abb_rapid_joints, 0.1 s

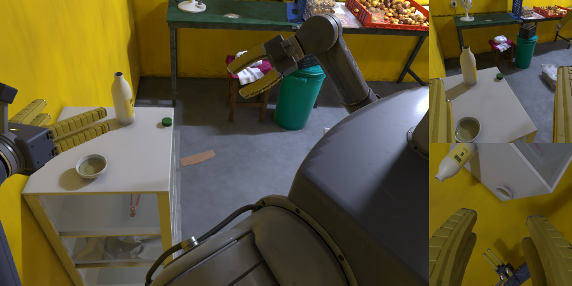R joints 36 40 -13 130 -132 101 -72, 517 -171 245, 38 72 -58, -87 7 -49, 55. L joints 21 29 17 132 -124 96 -35, 509 247 306, 58 -79 -19, -78 -60 14, 110. Camera -22 318 684, 58 -46 -68, -57 -82 6
T_ROB_R: MoveAbsJ [35.6,39.8,-12.9,130.5,-132.2,101.4,-72.3], vmax, fine, tool0;
T_ROB_R: g_MoveTo 55.2;
T_ROB_L: MoveAbsJ [21.2,29.4,17.5,132.4,-124.0,96.2,-35.5], vmax, fine, tool0;
T_ROB_L: g_MoveTo 110.1;

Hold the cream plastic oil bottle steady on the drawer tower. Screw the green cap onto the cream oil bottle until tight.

T_ROB_R: MoveAbsJ [43.2,39.2,-25.7,125.8,-140.0,102.6,-77.2], vmax, fine, tool0;
T_ROB_R: g_MoveTo 54.5;
T_ROB_L: MoveAbsJ [21.9,27.0,10.5,128.2,-130.7,92.3,-38.3], vmax, fine, tool0;
